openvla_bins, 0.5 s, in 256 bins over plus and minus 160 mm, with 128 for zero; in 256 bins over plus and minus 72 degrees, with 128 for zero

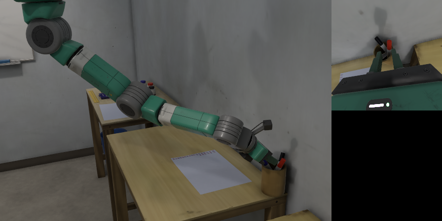R 341 155 1125, 72 44 55, 35 45 -82, 27. Base. Camera 686, -5 -94 -33

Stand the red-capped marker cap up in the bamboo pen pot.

99 91 95 128 128 128 62 128 128 128
